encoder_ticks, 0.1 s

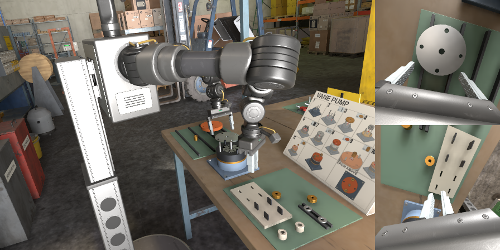R joints 96 66 -123 128 -67 -14 33, 350 -407 100, 0 0 -100, -90 -43 0, 18. L joints 85 10 -117 83 -49 3 68, 525 44 41, -2 -24 -97, -100 10 0, 110. Torso joints 836. Base. Camera -148 -1005 575, 39 85 -37, 89 -45 -11
3142,2796,652,3508,1288,1885,2426,18,3012,2166,718,2997,1495,2084,2825,110,836,0,0,2048

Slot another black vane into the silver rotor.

3111,2879,652,3427,1322,1891,2432,18,3012,2166,718,2997,1495,2083,2825,110,836,0,0,2048
